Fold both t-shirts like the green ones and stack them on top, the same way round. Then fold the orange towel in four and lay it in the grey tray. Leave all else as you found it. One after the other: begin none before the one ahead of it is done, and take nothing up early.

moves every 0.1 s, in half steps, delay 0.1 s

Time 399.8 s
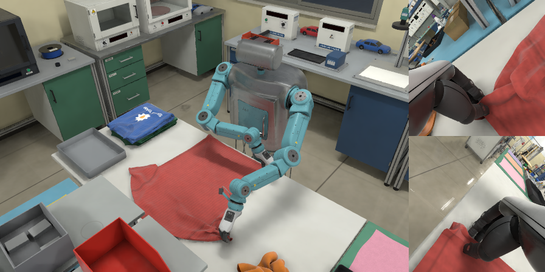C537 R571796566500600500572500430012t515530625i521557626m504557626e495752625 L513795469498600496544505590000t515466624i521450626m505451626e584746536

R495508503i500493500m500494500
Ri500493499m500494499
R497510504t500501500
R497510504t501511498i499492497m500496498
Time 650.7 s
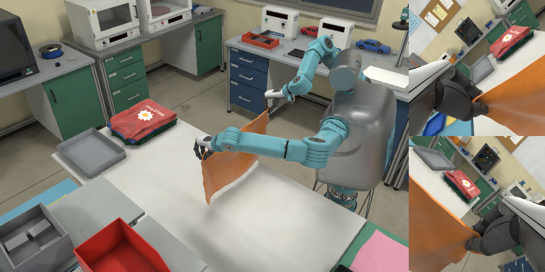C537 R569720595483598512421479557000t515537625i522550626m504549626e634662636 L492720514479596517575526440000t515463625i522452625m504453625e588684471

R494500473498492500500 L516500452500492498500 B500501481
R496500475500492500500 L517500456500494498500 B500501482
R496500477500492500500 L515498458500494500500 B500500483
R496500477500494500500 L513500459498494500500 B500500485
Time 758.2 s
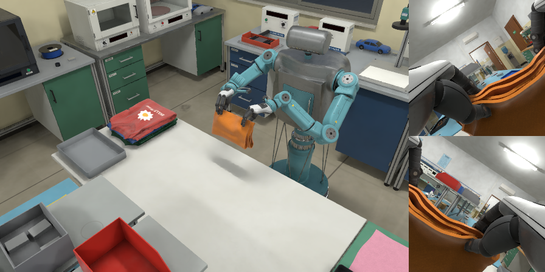C537 R515731610474574439450435442004t514535626i520555626m504553626e531757711 L541731584438575475558565549005t516469626i521450625m509448626e641754586

B503490500
B506482500
B508474499
R498500502 B510467499
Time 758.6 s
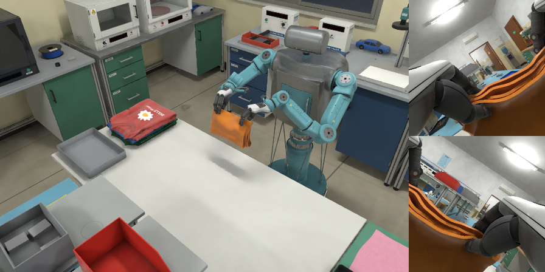C537 R511731612474574439451435442004t514535626i520555626m504553626e527757713 L537731586438575475558565549005t516469626i521450625m509448626e637754588

B512461499
B513455500
B515450500
B516446499
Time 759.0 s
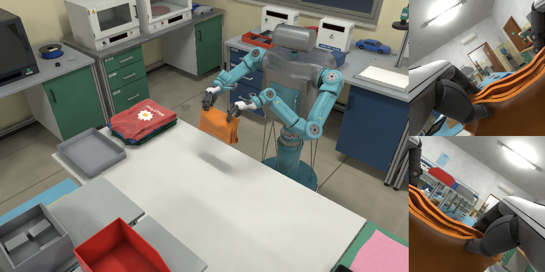C537 R495731621473575439450435442004t514535626i520555626m504553626e512757722 L521731594438575475559565549005t516469626i521450625m509448626e622754596

L498500500 B518441499
B519438499
B519435499
B520434499
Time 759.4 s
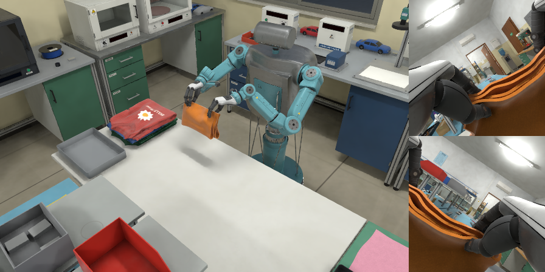C537 R471731634473574439450435443004t514535626i520555626m504553626e488757734 L497731607438575475559565548005t516469626i521450625m509448626e598754609

B520433499
B520433499
B520434499
B520436499
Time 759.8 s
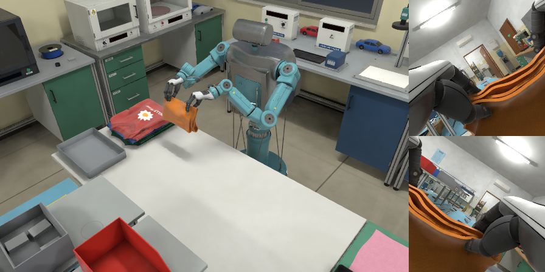C537 R444731649473575439450435443004t514535626i520554626m504553626e461757749 L470732622438575475559565548005t516469626i521450625m509448626e570754623

B519438499
B518441499
B516445499
B515450499
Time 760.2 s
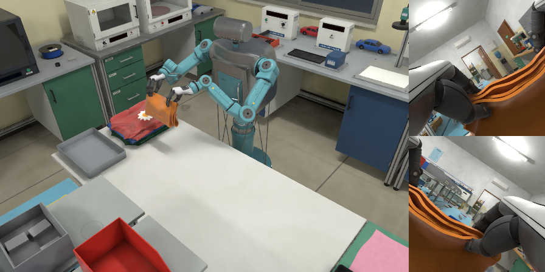C537 R418731663473575439450435443004t514535626i520554626m504553626e435757763 L444731636438575475559565548005t516469626i521450625m509448626e544754637

B513455499
B512461500
B510468500
B508475500
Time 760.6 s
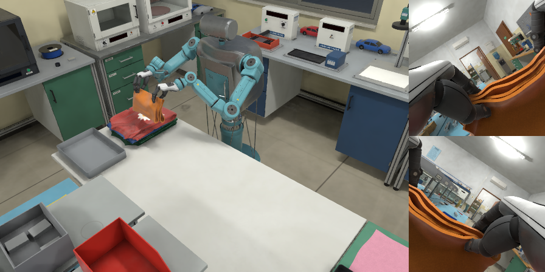C537 R399731673473574439450435443004t514535626i520554626m504553626e417757774 L425731646438575475559565548005t516469626i521450625m509448626e525754647

B505481499
B503488499
B502495500
B508497501
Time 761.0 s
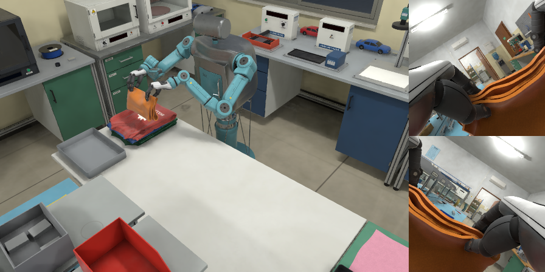C537 R391731678473574439450435443004t514535626i520554626m504553626e409757779 L416731651438575475559565548005t516469626i521450625m509448626e517754652

B520493500
B534486500
B545480500
B551478500
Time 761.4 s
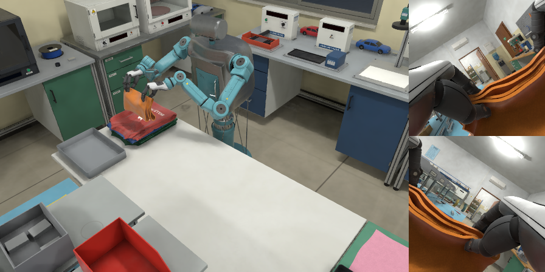C537 R384731674473574439450435443004t514535626i520554626m504553626e401757775 L409731647438574475559565548005t516469626i521450625m509448626e509754648

B554477500
B553477500
B549479500
B541483500
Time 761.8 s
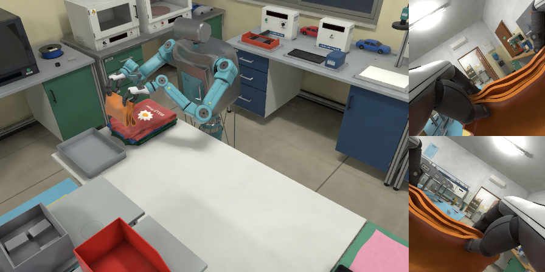C537 R360731665473575439450435443004t514535626i520554626m504553626e377757766 L385732638438575475559565548005t516469626i521450625m509448626e486754639

B530487500
B517493500
hold
hold
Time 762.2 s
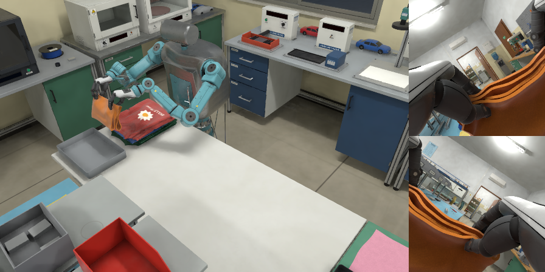C537 R345732659473575439450435443004t514535626i520554626m504553626e363757760 L370732632438575475559565548005t516469626i521450625m509448626e471754633

hold
hold
hold
hold
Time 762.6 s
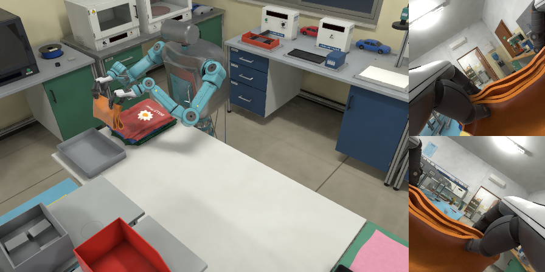C537 R346731660473574439450435443004t514535626i520554626m504553626e364757760 L371731632438575475559565548005t516469626i521450625m509448626e472754633

hold
hold
hold
hold
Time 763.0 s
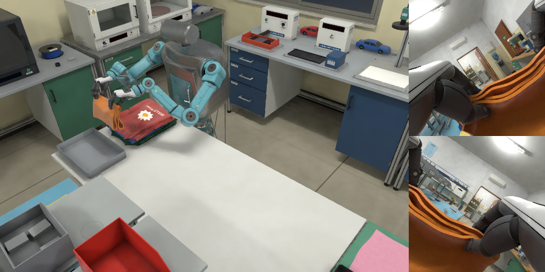C537 R346731659473575439450435443004t514535626i520554626m504553626e363757760 L371731632438575475559565548005t516469626i521450625m509448626e472754633

hold
hold
hold
hold
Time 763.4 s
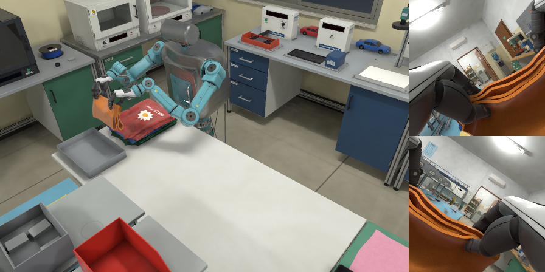C537 R346731659473574439450435443004t514535626i520554626m504553626e363757760 L371731632438575475559565548005t516469626i521450625m509448626e472754633

hold
hold
hold
hold
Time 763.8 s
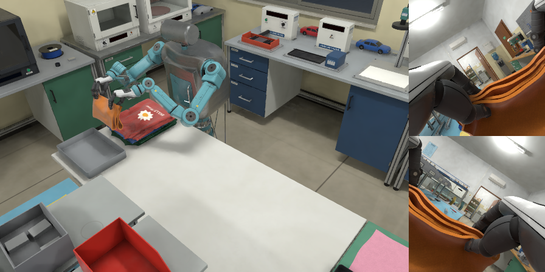C537 R346731659473574439450435443004t514535626i520555626m504553626e363757760 L371731632438575475559565548005t516469626i521450625m509448626e472754633

hold
hold
hold
hold
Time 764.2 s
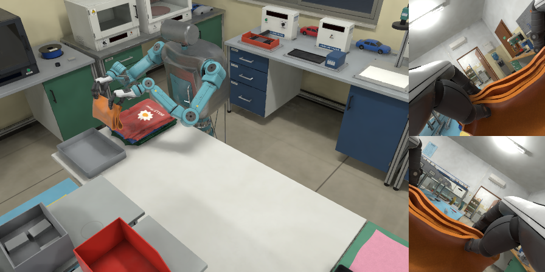C537 R346731659473574439450435443004t514535626i520555626m504553626e363757760 L371731632438575475559565548005t516469626i521450625m509448626e472754633

hold
hold
R489500492502500498500 L489500492502500498500
R479502482505500497500 L479502482505500497500
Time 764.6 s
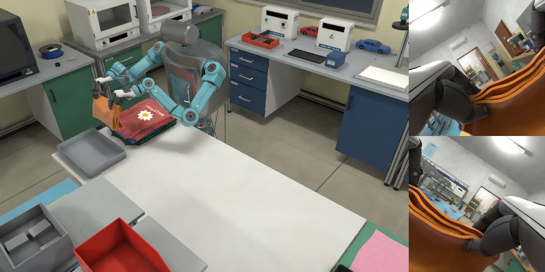C537 R346731659473574439450435443004t514535626i520555626m504553626e363757760 L371731632438575475559565548005t516469626i521450625m509448626e472754633

R470506475505500495500 L472504475505500495500
R466508470505498493500 L470508473505500493500
R464510470505498493500 L466508472507500493500
R462512470507500493500 L464512470507498493500
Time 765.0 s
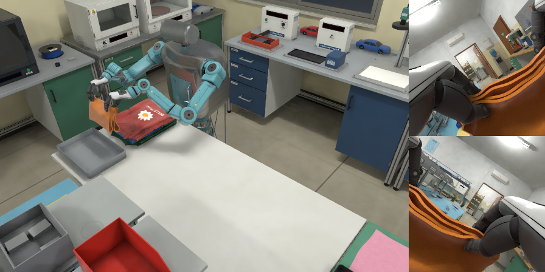C537 R340733655476578442448439440004t514535626i520554626m504553626e362754756 L366733628441578478561561550005t516469626i521450625m509448626e469751633

R460516469508500491500 L463516468507498493500
R461518467508500491500 L463518468507500493500
R465522468507500493500 L464522470507500493500
R466526470507500493500 L466526472507500493500
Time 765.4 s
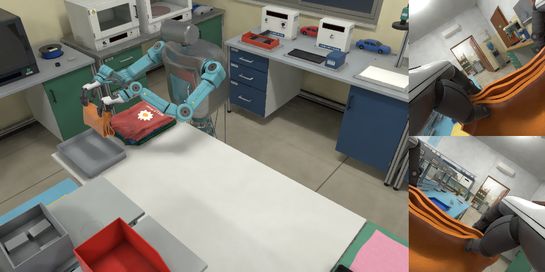C537 R332736648481582446444446437003t514535626i520554626m504553626e362750750 L358736621445582482564555554005t516469626i521450625m509448626e464746635

R468530473505500493500 L468530473507500493500
R470532475505500493500 L472532475507500493500
R473534479507500495500 L473534477505500495500
R477534482505500495500 L477534480505500495500
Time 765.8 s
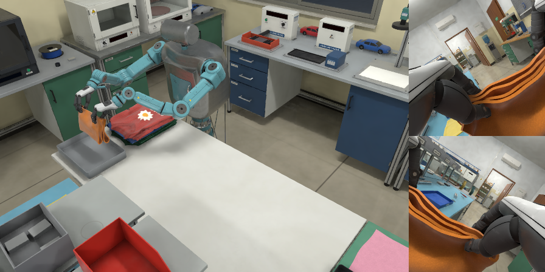C537 R325743642486585450442452434003t514535626i520554626m504553625e362747745 L351743615450586487567548557005t516469626i521450625m509448626e459743637

R480532485505500495500 L480532483505500495500
R484526485505500497500 L484526487505500497500
R491514492 L493514493
L498504498
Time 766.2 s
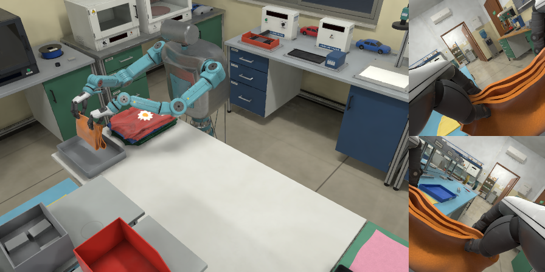C537 R321749638489588453441456433003t514535626i520554625m504553625e363746741 L347749612453588490568544559005t516469626i521450625m509448626e456740639

hold
R500500500
hold
hold
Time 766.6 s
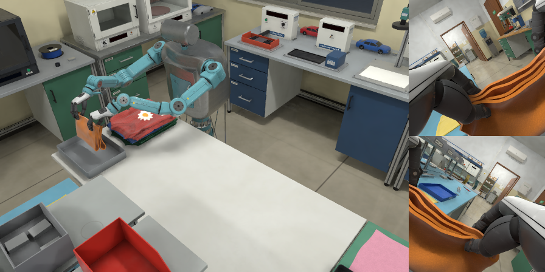C537 R320750638489588453441456433003t514535626i520554625m504553625e363746741 L347750611453588490568544559005t516469626i521450625m509448626e456740639

hold
hold
hold
hold
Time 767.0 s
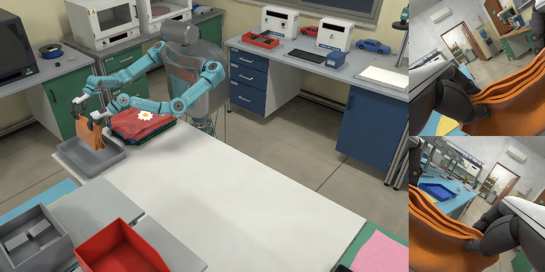C537 R320750638489588453441456433003t514535626i520554625m504553625e363746741 L347750611453588490568544559005t516469626i521450625m509448626e456740639

hold
hold
hold
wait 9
B507505500
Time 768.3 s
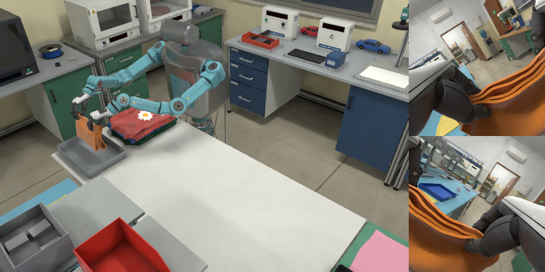C537 R320750638489588453441456433003t514535626i520554625m504553625e363746741 L347750611453588490568544559005t516469626i521450625m509448626e456740639

B516511500
B520514500
B515510500
hold
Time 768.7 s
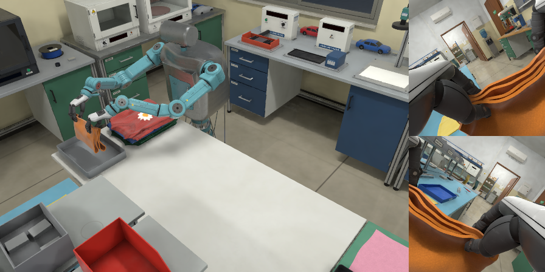C537 R319750631489588453441456433003t514535626i520554625m504553625e362746734 L346750604453588490568543559005t516469626i521450625m509448626e454740633

hold
hold
L500502498
hold
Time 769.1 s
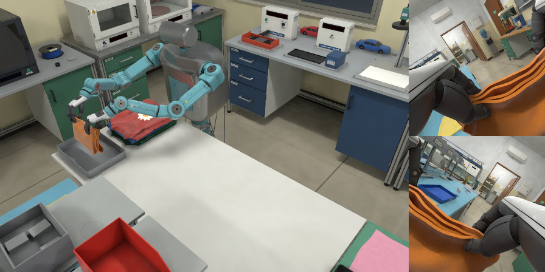C537 R319750630489588453440456433003t514535626i520554625m504553625e362746733 L345750604453588490568544559005t516469626i521450625m509448626e454740631

hold
hold
hold
hold
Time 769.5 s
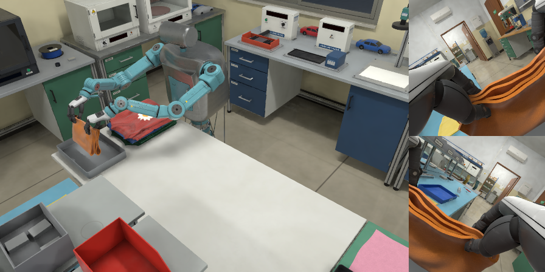C537 R319750630489588453440456433003t514535626i520554625m504553625e362746733 L345750603453588490568544559005t516469626i521450625m509448626e454740631

hold
hold
hold
hold
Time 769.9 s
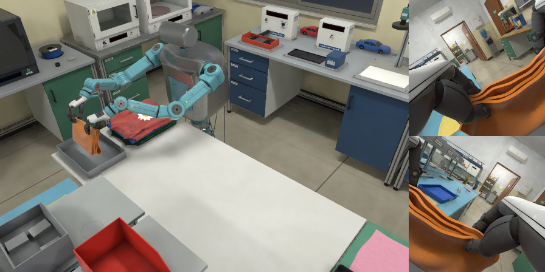C537 R319750630489588453440456433003t514535626i520554625m504553625e362746733 L345750603453588490568544559005t516469626i521450625m509448626e454740631

hold
hold
hold
hold
